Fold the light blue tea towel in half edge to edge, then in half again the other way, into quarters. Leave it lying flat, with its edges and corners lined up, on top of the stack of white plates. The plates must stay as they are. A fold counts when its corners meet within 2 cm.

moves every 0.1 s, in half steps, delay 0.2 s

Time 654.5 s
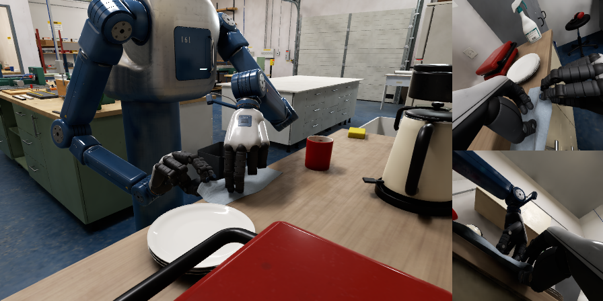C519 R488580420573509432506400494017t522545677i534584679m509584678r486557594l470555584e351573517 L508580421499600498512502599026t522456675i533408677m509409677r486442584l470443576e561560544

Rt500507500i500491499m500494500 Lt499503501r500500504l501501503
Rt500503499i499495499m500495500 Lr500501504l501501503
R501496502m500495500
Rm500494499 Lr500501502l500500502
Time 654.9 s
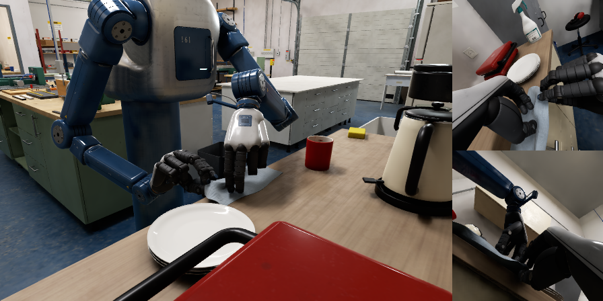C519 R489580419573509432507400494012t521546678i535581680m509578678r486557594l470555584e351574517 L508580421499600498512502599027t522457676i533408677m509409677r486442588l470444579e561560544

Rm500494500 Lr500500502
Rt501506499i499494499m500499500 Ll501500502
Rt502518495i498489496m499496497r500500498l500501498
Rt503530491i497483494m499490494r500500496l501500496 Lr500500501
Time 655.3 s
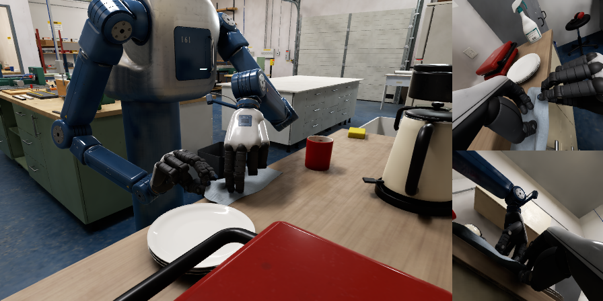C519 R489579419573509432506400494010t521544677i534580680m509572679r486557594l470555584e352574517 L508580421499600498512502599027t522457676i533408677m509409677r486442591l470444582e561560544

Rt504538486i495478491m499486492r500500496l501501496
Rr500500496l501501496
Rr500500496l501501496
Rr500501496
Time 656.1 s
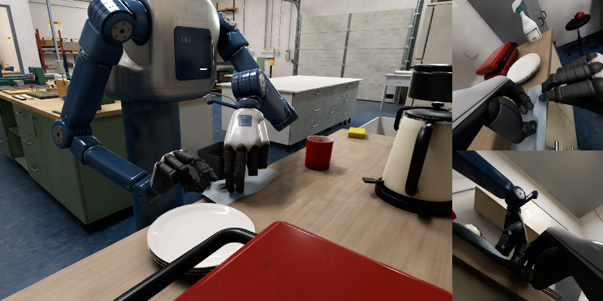C519 R489579419573509432506400494001t517551676i535576679m508571677r486558584l470558576e352574517 L508580421499600498512502599027t522457676i533408677m509409678r486442592l470444583e561560544

R487504513499500498500r499501497 L493508511
R486504513t507534487r499502498l500501498 L493508511
R486506515497500499500l500501499 L493508511t500503501
R486506515t507535487m499485492r500502499 L494508513
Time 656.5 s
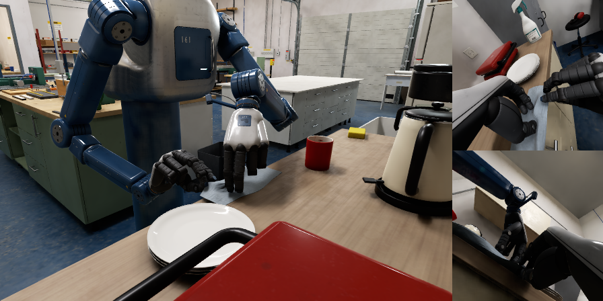C519 R487580421573508432506400494001t518550676i536574679m508570677r486559580l469559573e350573518 L507580422499600498512502599027t521457676i533408677m509409678r486442592l470444583e560560544

R489504512r500502499 Lr500500501
Ri494482493 L499508509
L500508506502500499500
Ri493482493
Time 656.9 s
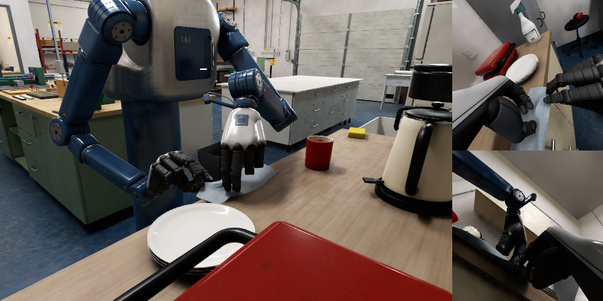C519 R485581423573507432505400495000t518551677i536574679m508571678r486561579l469560572e349572519 L506580423499600498513502599026t521456676i533408678m509409678r486442592l470444583e560561545

Rt507536486
R499498503t507532488i494486494m499488493r500500501l501499501
R499500503499500498500t505515494i498502499m500502497r500499502l501498505
R499502503t504496499i499512499m501517500r500497507l501497509
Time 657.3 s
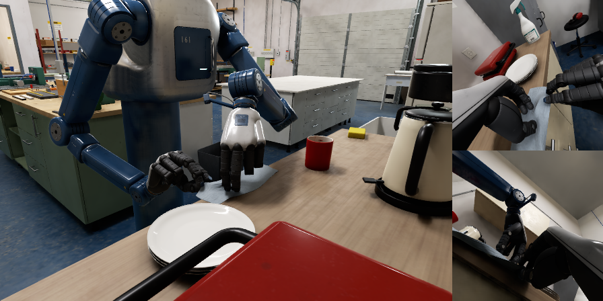C519 R485581423573507432505400495001t517550677i535574679m508570677r486561579l469560572e349572519 L506580423499600498513502599026t521456676i533408678m509409677r486442592l470444583e560561545

Rt504489500i500516499m501522501r500497512l501498507
R499500503t503484501i499515498m501521502l500499504
R501502502t500490501i499509499m500509501r500499507l500500502
R501502502497500499500t500497501i499502500l500500502
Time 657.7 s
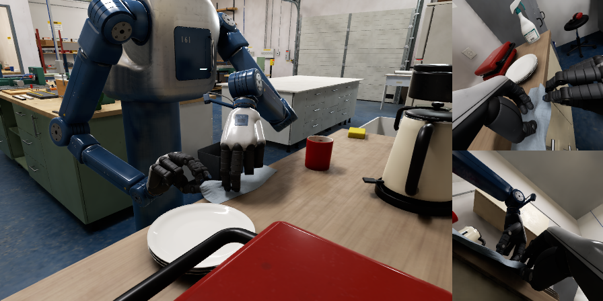C519 R484582423573506432504400496028t522542676i535591678m509592678r486558591l469556580e349572518 L505580423499600498513502599027t521456676i533408678m509409677r486442592l470444583e560561545

Rm500499500l501500502
Rt500501500m500499500l501500502 Li501500500
hold
R501500502l500499502
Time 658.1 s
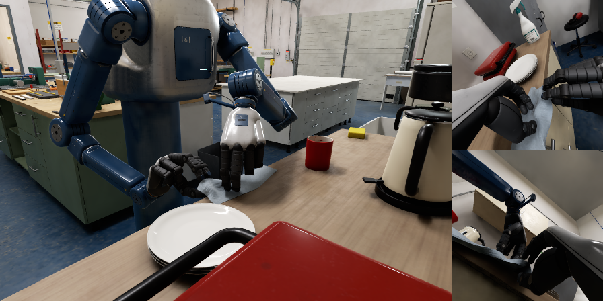C519 R485582423573505432504400497033t522539677i534593678m509594678r486557594l470556583e350572518 L505580423499600498513502599027t521457676i533408678m509409677r486442592l470444583e560561545

R504500501
R511498494
R519498487l501500500
R519498487
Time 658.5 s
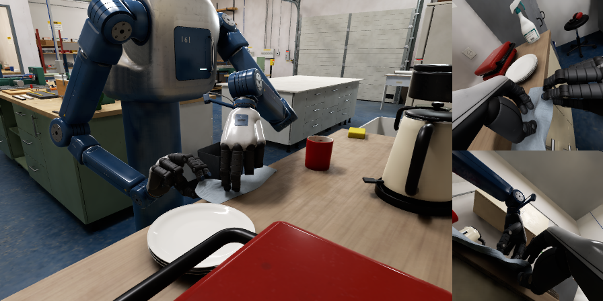C519 R485583423573505432504400497032t522540677i534593678m509594678r486557594l469555585e350573517 L506580423499600498513502599026t521456676i534408677m509409677r486442592l470444583e560561544

hold
hold
hold
hold
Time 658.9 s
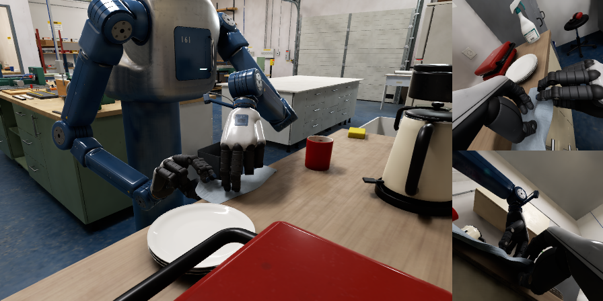C519 R488583420573505432504400497032t522540677i534593678m509594678r486557594l470556584e352574516 L506580423499600498513502599026t521456676i534408677m509409677r486442592l470444583e560561544

Rt500501500i500498500m500498500
Rt500505500i500495500m500495500
Ri500495500m500495500
Rt500504500i500495500m500495500
Rt500504500i500495500m500495500
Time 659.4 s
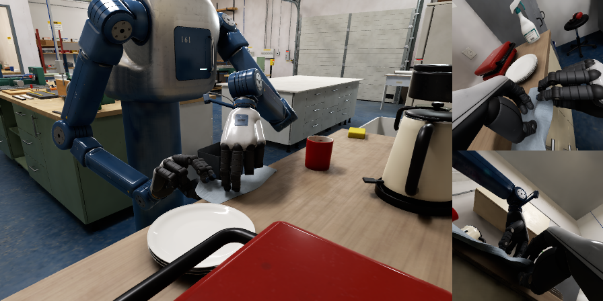C519 R488583420573505432504400497026t522542677i534590678m509590678r486557594l470556584e352574516 L506580423499600498513502599026t521456676i534408677m509409677r486442592l470444583e560561544

Rt500504500i500495500m500495500
Rt500504500i500494500m500495500
Rt500504500i500494500m500495500
Rt500505500i500494500m500495500
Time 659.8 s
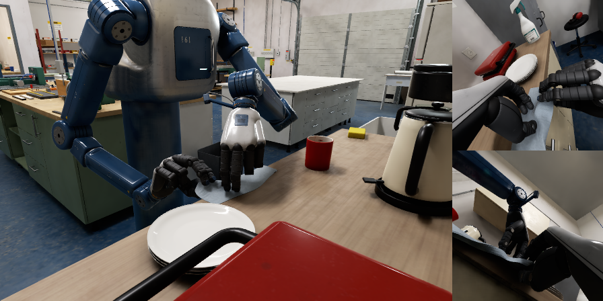C519 R488583420573505432504400497015t522547677i534584678m509584678r486557594l470556584e352574516 L506580423499600498513502599026t521456676i534408677m509409677r486442592l470444583e560561544

Rt500505500i500493499m500495500
Rt500505500i500492499m500495500
Rt500506500i500493499m500495500
Rt500506500i499493500m500494500
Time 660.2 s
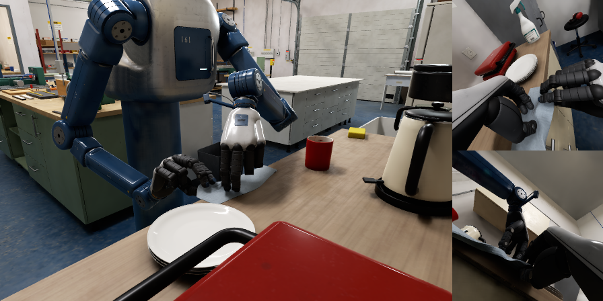C519 R488583420573505432504400497005t522551677i534578679m509578678r486557594l470556584e352574516 L506580423499600498513502599026t521456676i534408677m509409677r486442592l470444583e560561544

Rt500507500i499493499m500494500
Rt500509497i498494498m500496498
Rt502523492i496487495m499490494r500500497l500500497
Rt503535486i494482493m498484491r500500496l501500496
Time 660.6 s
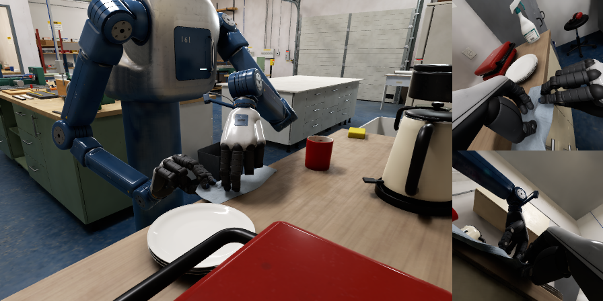C519 R488583420573505432504400497000t521553678i535574679m509574679r486557594l470556584e352574516 L506580423500600498513502599026t521456676i534409677m509409677r486442592l470444583e560561544

Rt505540484i495482493m498482491r500500496
Rt505540484r500500496l501501496
Rr500500496
R501496502m499482490r500500496l501501497
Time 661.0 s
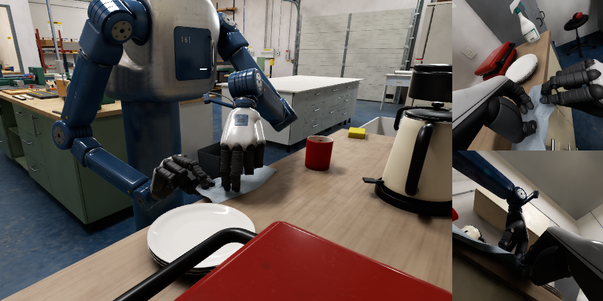C519 R488583420573505432504400497000t520553678i534571678m508573679r486557590l470556581e352574516 L506580423499600498513502599026t521456676i534409677m509409677r486442592l470444583e560561544

Rr500501496l500501497
Rr500501496l500501497
Rr499501496l500501497
R501498502r499501497l500501497
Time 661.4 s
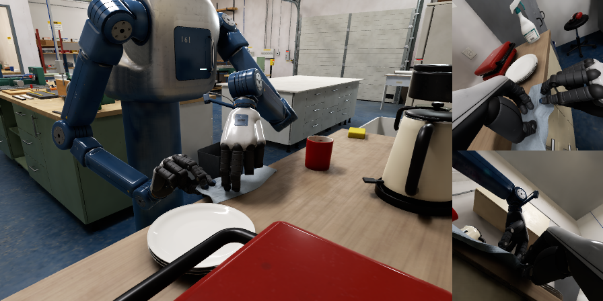C519 R488582420573505432504400497000t519553678i534570678m504573679r486557584l470558576e352574516 L506580423500600498513502599026t521456676i534409677m509409677r486442592l470444583e560561544

Rr499501497
R501496502r500502498l500501498
hold
Rr500502499
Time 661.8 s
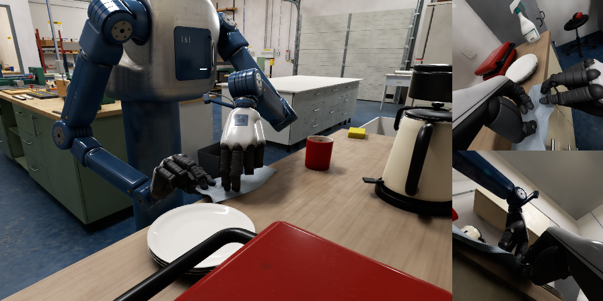C519 R488582420573505432504400497000t519553678i534570678m504573679r486559580l469559573e352574516 L506580423500600498513502599026t521456676i534409677m509409677r486442592l470444583e560561544

R501498502r499502499
hold
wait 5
R504490501504500505500 L504504505485500501500
R510480499510500509500 L508502506472500503500
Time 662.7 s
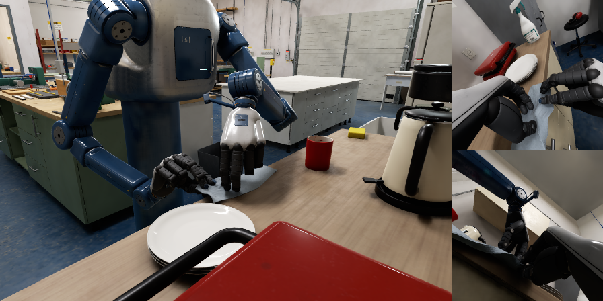C519 R488582420573506432504400496000t519553678i534570678m504573679r485561579l469559572e352574516 L506580423499600498513502599027t521457676i534409677m509409677r486442592l470444583e560561544

R515472495513500513500 L514502504472500503500
R520470491516500516500 L520504495478500503500
R528468482517500519500 L527506480486500503500
R533470478518500521500 L536506471
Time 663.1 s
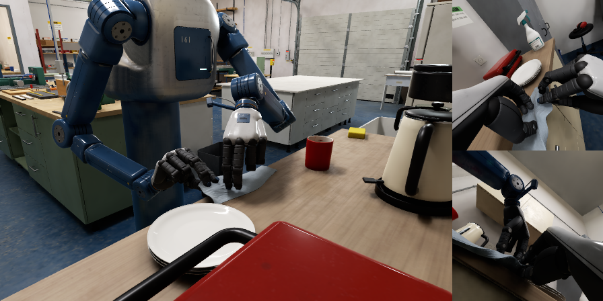C519 R491578419572518433513402488000t519553678i534570678m504573679r485561579l469559572e352573519 L507579422497598482513518597028t523458676i534408678m509409678r486442592l470444583e561565554

R536478475513502514500 L541506465
R534486476509502508500 L543506464t498505500i500497500m500496500r500501501l500501502
R533492474503500503500 L541508467t497506500
R531496473501500502500 L540506469t496507500
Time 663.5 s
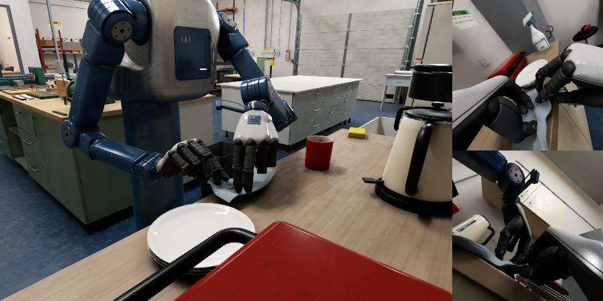C519 R499575413569533436524406477000t518553678i534570678m504573679r485561579l469559572e359577523 L516579414496598480513520597030t524458676i534407678m509407678r486443593l470445584e563562552

R531498473501500502500 L538506468t496506501
R531496474 L538506468t495506501
R531496474 L540508467
R530498477 L538508470t495504501
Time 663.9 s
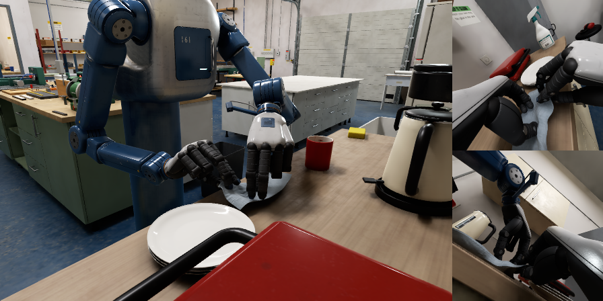C519 R506575407569534436525406477000t518553678i534570678m504573679r485561579l469559572e367581518 L523579407496598480513520597036t523463676i534405678m509405678r486443594l470445585e565559548

R518498485 L526508483
Lt495503501
hold
hold
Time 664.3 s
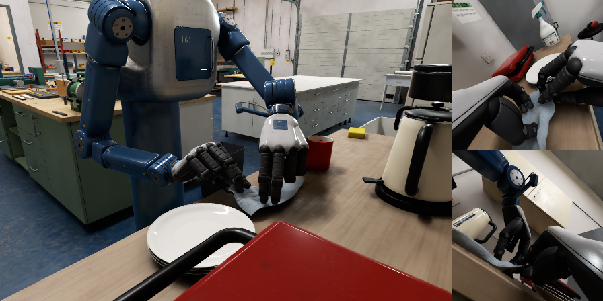C519 R509575404569534436525406477000t518553678i534570678m504573679r485561579l469559572e371583515 L527579403496598480513520597037t522463676i534405678m509405678r486443594l470445585e566557546

Lt495502501
hold
hold
R501498502 L506486504t499497500i500502501m500503501
L508464506t500495499i500503500m500504500
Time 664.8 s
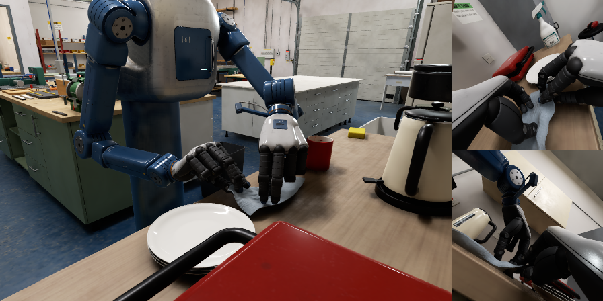C519 R509575404569534436525406477000t518553678i534570678m504573679r485561579l469559572e371583516 L527578404496598480512520597036t521462677i534405678m509405678r486443594l470445585e566557546

L509454508497500499500i500504500m500505500
L507460514499498498500t502492498i499503499m500503499l500500499
L510472522502492499500t502483495i499507498m500506497r500499497l500499497
L512480530503486501500t500500501i500501500m500501500r499500500l500499500e510498511
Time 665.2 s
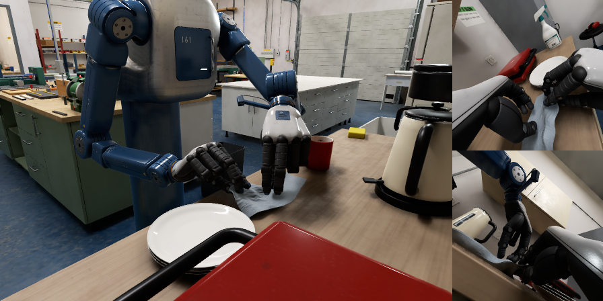C519 R509575404569534436525406477000t518553678i534569678m504573679r485561579l469559572e371583516 L529572405498598479512521597026t521457676i534409678m509410678r486443594l470445585e568555546

L517486538504478501500t500498500i500502500m500503500r500500499l501500499
L520488546508472499500t499509503i500497502m500497502r500500502l501500502
L521490550510468499500i500499501m500498501
L520492552510466499500l500500501
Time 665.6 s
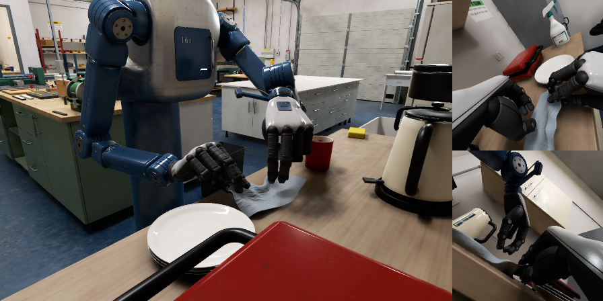C519 R509575404569534436525406477000t518553678i534569678m504573679r485561579l469559572e371583516 L533568413500598483494517598021t521453676i533411678m509412678r486443593l470444584e569556549

L520492552511466501500
L522494552511466501500
L522496552511466501500
L521498548511468501500
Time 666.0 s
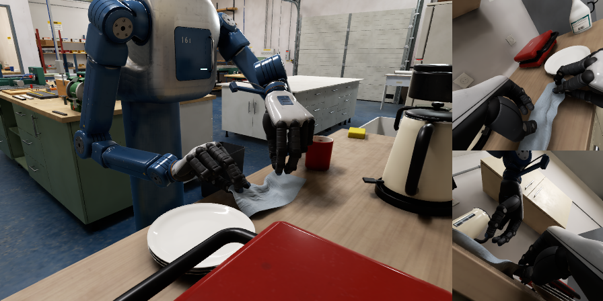C519 R509575404569534436525406477000t518553678i534569678m504573679r485561579l469559572e371583516 L538567424502599489470511595025t521456677i533410678m509410678r486443594l470444585e567559552

L510498530506480500500
L502498512504492499500
L499498503
hold
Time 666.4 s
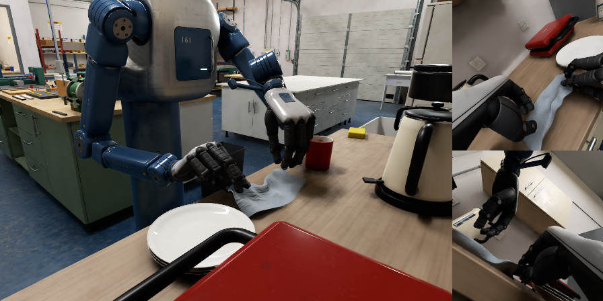C519 R509575404569534436525406477000t518553678i534569678m504573679r485561579l469559572e371583516 L540567430503600492458508590025t521456677i533410678m509410678r486443594l470444585e566561554

R501494502 L501496502
R501480497496500501500 L499488503500502500500
R501464489495500504500 L498480501
R498456482491500505500 L499476498500504500500
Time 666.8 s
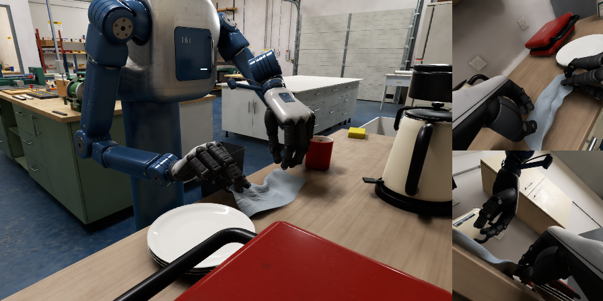C519 R510572403569533435525406479000t518553678i534569678m504573679r485561579l469559572e372584515 L540566430503600493459508591025t521456677i533410678m509410678r486443594l470444585e566560553

R497460472489500506500 L498474494
R493464456487500505500 L499470490500506500500e512478481
R489468443485500505500 L497468486500508500500e526464478
R482474436484498508500 L498470482500508500500e537454479
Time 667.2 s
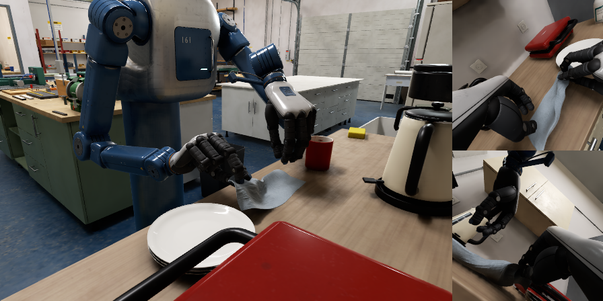C519 R509564395567531433529405486000t518553678i534569678m504573679r485561579l469559572e372585508 L539560428503600493462508592025t521456677i533410678m509410678r486443594l470444585e568558549

R477480434486500509500 L497472480500508500500e528460476
R472486431489500510500 L497474478501508502500e512472475
R468490433489500510500 L495476479501508502500
R461490435488500508500 L494482477503508501500
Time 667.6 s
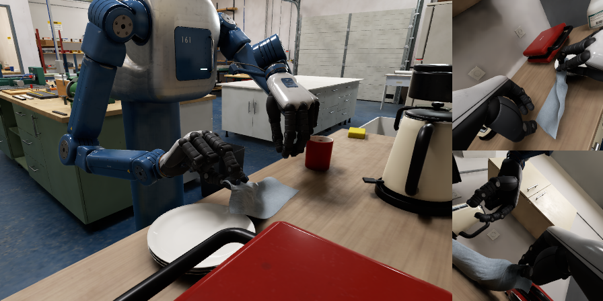C519 R504561380566529430536407495000t518553678i534569678m504573679r485561579l469559572e366583491 L539555423502600494467507594025t521456677i533410678m509410678r486443594l470444585e573550544

R456494439491502510500 L493486475503510501500
R449494444492502509500 L493488473501510502500
R446494447494502508500 L493490473501510502500
R444494447494502508500 L490492472500510500500
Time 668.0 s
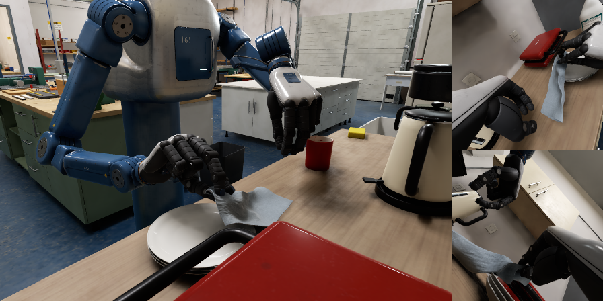C519 R496560368564528429541409501000t518553678i534569678m504573679r485561579l469559572e356577477 L537553417501600496473504596025t521456677i533410678m509410678r486443594l470444585e573546539

R444494449495502510500 L488494472500510500500
R444496449495502510500 L489498474500510500500
R445496451495502510500 L492496475498508501500
R445496451495504510500 L490496476498508501500
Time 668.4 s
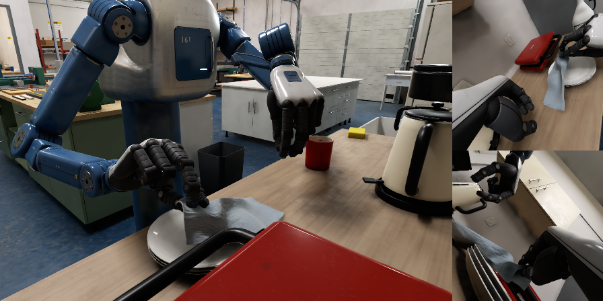C519 R482559355562530427547412504000t518553678i534569678m504573679r485561579l469559572e345568468 L535553410501600497482503598025t521456677i533410678m509410678r486443594l470444585e571543533

R444498454496504512500 L492496477498508501500
R445498456494504513500e462452464 L493498479498508501500
R445500456494504513500 L491498480498508501500
R445500458495504510500 L489498481498508501500
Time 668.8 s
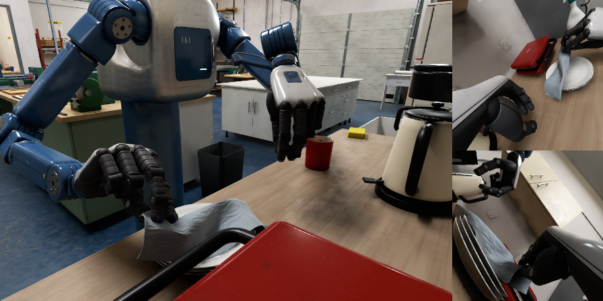C519 R471560344558532425555417506000t518553678i534569678m504573679r485561579l469559572e336557461 L533552405500600497487503599025t521456677i533410678m509410678r486443594l470444585e570541530

R448502461495504510500 L492498482498508501500
R468498475496502508500 L497496491
R489500493499502504500
hold
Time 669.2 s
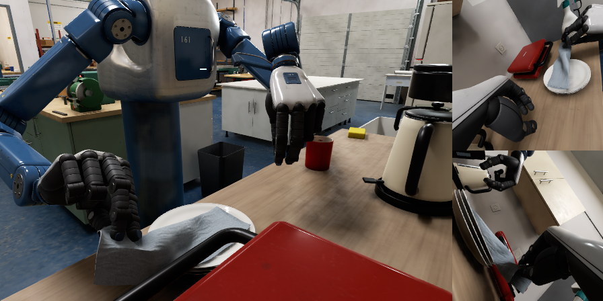C519 R462561337555533423559420508000t518553678i534569678m504573679r485561579l469559572e330549455 L532553401500600497492503600025t521456677i533410678m509410678r486443594l470444585e569540527

hold
hold
hold
R499496503
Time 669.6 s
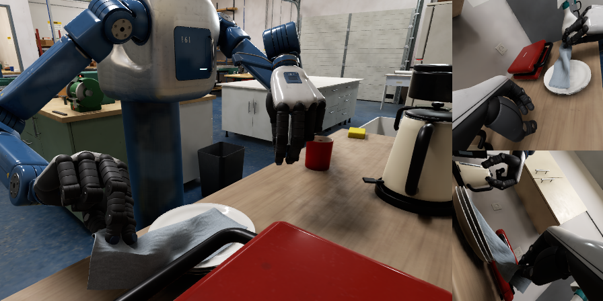C519 R462561337554534423560420507000t518553678i534569678m504573679r485561579l469559572e331550456 L532552401500600496492504600025t521456677i533410678m509410678r486443594l470444585e569540527

hold
R499496504
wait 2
R499496503
R501494504493498504500
R505490509481494513500
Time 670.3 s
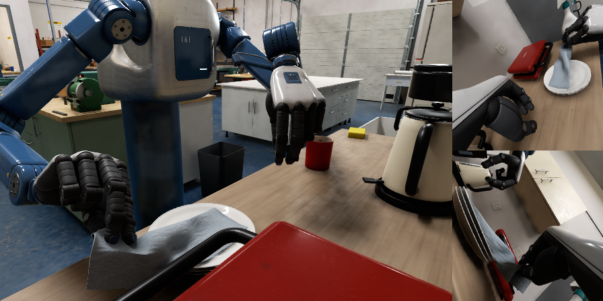C519 R462561337554534423560420507000t518553678i534569678m504573679r485561579l469559572e330550456 L532552401500600496492504600025t521456677i533410678m509410678r486443594l470444585e569540527

R508486512472490518500
R509484514469490521500
R507486514470488523500
R509486514472486522500
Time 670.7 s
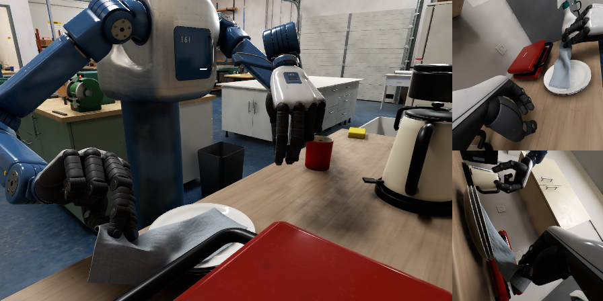C519 R463559338555527421566428521000t518553678i534569678m504573679r485561579l469559572e328544452 L532552401500600496492504600025t521456677i533410678m509410678r486443594l470444585e569540527

R508486512472486524500
R508488512472486524500i495486494
R508486512475486526500
R509488514477484525500
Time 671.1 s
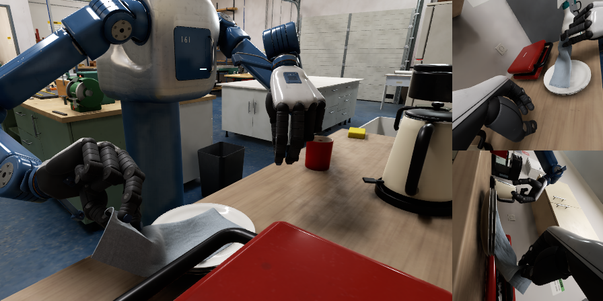C519 R465556341557520421574447541000t517554678i534568677m504573679r485561579l469559572e324533445 L532552401500600496492504600025t521456677i533410678m509410678r486443594l470444585e569540527

R511488513477484525500
R508492512477484527500
R508492512477484527500
R509494514478484529500
